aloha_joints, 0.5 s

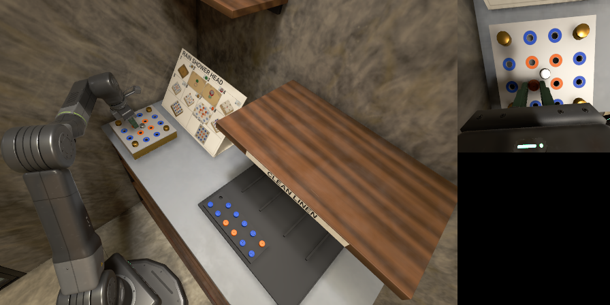R joints -51 42 57 -11 75 63, 535 424 67, 21 -4 -98, -15 -99 0, 24. Torso joints 290. Base. Camera 216 -278 803, 52 32 -79, 63 -77 10
[-0.896, 0.741, 0.994, -0.198, 1.303, 1.092, 0.22, 0.290, 0.000, 0.000, 0.000]

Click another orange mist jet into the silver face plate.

[-0.897, 0.736, 0.980, -0.199, 1.322, 1.091, 0.28, 0.290, 0.000, 0.000, 0.000]
